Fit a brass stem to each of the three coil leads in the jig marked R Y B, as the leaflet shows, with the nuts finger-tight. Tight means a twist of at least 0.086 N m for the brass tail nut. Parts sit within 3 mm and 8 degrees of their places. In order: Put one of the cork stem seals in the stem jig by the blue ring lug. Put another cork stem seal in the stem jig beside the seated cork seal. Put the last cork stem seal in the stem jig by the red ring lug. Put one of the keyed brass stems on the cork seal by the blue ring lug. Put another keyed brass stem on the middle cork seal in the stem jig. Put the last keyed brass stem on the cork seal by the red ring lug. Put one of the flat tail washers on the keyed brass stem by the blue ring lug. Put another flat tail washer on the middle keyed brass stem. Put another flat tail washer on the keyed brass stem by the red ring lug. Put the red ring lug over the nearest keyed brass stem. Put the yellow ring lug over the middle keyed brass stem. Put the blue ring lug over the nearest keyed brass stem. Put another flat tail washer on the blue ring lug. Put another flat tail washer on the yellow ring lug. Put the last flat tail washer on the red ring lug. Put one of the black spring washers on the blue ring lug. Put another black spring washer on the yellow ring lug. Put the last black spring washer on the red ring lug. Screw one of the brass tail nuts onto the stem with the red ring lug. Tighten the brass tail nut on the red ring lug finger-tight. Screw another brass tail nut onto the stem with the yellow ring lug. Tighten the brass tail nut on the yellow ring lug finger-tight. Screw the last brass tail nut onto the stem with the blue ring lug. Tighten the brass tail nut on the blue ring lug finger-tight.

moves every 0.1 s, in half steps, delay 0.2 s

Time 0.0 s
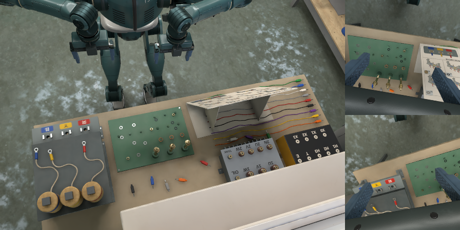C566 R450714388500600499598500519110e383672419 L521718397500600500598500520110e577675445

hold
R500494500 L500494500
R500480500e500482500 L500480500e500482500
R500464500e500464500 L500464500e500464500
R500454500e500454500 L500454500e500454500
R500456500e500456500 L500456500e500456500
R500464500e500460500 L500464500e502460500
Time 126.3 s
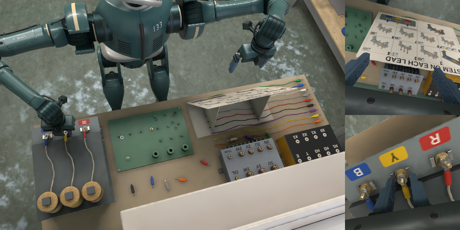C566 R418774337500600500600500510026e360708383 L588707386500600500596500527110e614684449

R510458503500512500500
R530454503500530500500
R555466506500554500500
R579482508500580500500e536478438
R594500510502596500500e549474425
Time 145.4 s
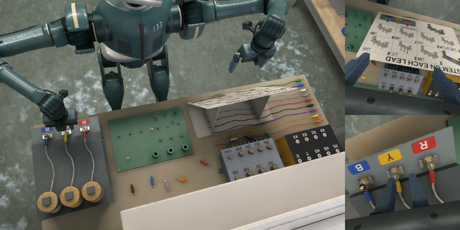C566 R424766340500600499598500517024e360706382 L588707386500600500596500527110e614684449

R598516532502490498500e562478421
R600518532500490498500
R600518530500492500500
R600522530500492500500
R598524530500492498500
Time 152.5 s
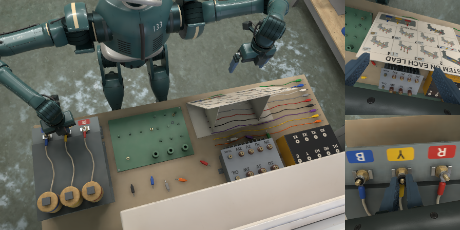C566 R418773337500600500590500543013e360707383 L588707386500600500596500527110e614684449

R500502500
hold
hold
hold
R500502500500500500510
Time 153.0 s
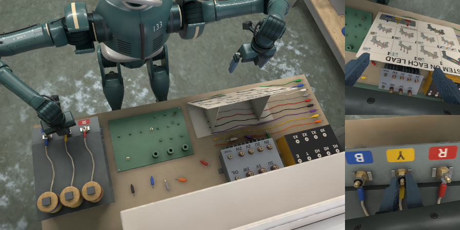C566 R418773337500600500590500543013e360707383 L588707386500600500596500527110e614684449

hold
hold
hold
R500490500
R502474500
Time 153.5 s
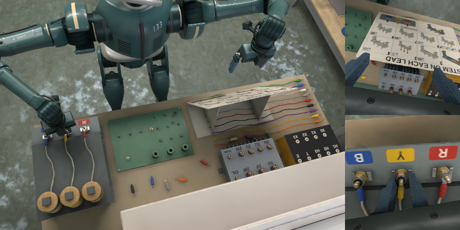C566 R418774337500600500590500543023e360707383 L588707386500600500596500527110e614684449

R517464504500494500500
R541466510500488500500
R568478517500480500500e527472453
R591490523500474500500e539466434
R601500526500470500500
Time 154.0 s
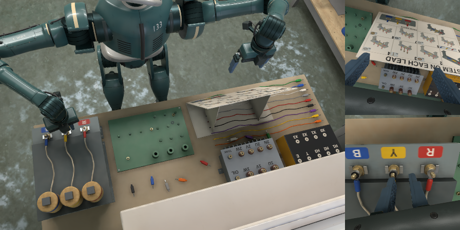C566 R424767339500600500588500548023e361706381 L588707386500600500596500527110e614684449

R607508527500470500500
R609512527500470498500
R607516527500468498500
R607520525502468498500e601486423
R609522525502470498500
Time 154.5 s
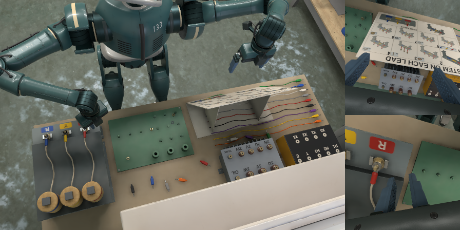C566 R451768346500600500571500570023e377698360 L588707386500600500596500527110e614684449

R607524525500470500500
R605526527500470500500
R607528525500470498500
R607530525500470498500e614516470
R605532525500470498500e619516482
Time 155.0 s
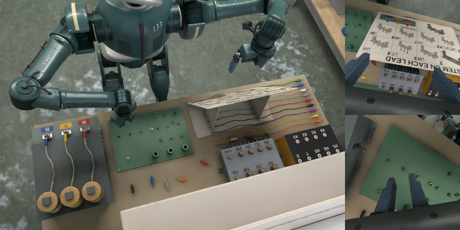C566 R480774352499600500549500587023e406697342 L588707386500600500596500527110e614684449

R605532525500470498500
R603536524500470498500
R603538524500470498500
R599542524500472498500
R597544522500472498500
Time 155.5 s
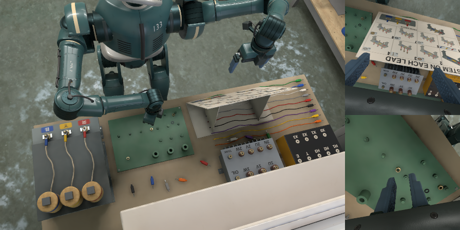C566 R508783359499600500523500597023e437703338 L588707386500600500596500527110e614684449

R586548519500474498500
R570550515500480498500
R545546509500488498500
R522536504
R506524499498498500500
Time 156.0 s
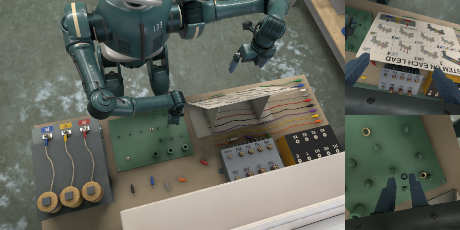C566 R530796365500600500501500600023e461714344 L588707386500600500596500527110e614684449

hold
R500502498
hold
R500500498
hold
R500502500
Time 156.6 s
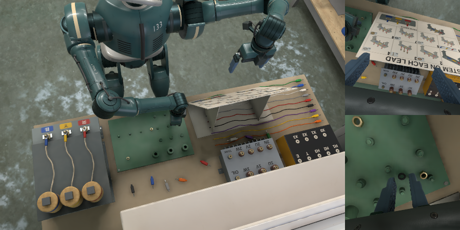C566 R531800365500600500499500600023e465718346 L588707386500600500596500527110e614684449

R500508500
R500516498
R500518498
R500516498
R500510500
R500506500
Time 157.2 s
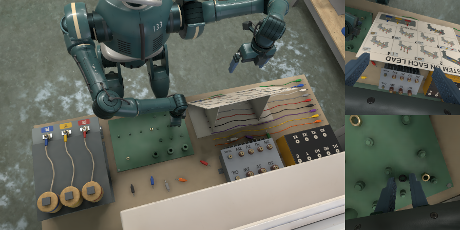C566 R531802365500600500499500600023e465719347 L588707386500600500596500527110e614684449

hold
R500502500502500500487
hold
hold
hold
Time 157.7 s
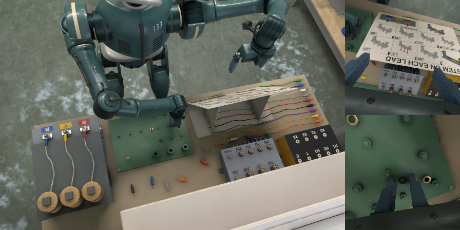C566 R531804364500600500499500600016e465720347 L588707386500600500596500527110e614684449

R498500502500500500500
R494484501500500500496
R487466495500504500500
R467450491500510500500
R444442486500518500500
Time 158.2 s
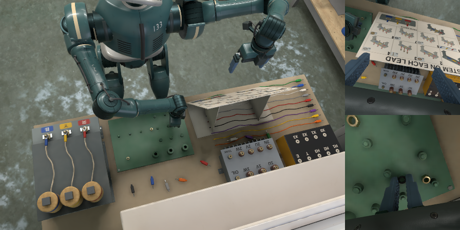C566 R531803365500600500499500600013e464719347 L588707386500600500596500527110e614684449

R424440482500524500500
R411446479500528502500
R405452478500528502500
R405454478500530502500e400456486
R403458476500532502500e399458494
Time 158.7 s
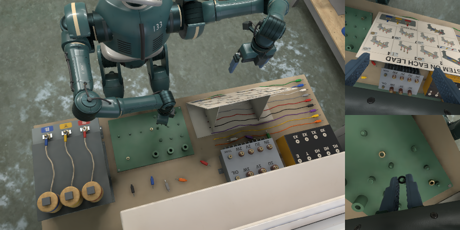C566 R515788361501600500516500599013e448709340 L588707386500600500596500527110e614684449

R401460476502532502500
R401464476502530502500
R401464476500530502500
R399466476500532502500
R399470476500532502500
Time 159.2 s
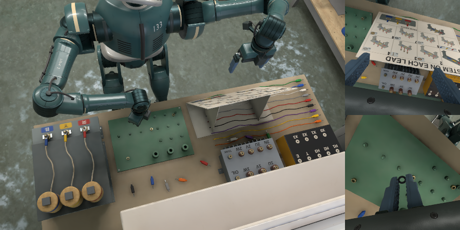C566 R490777355501600500543500590013e420699339 L588707386500600500596500527110e614684449

R397472474500532502500e391484549
R399474474500532500500
R399474474500532500500
R397478476500532502500
R403484478500530502500
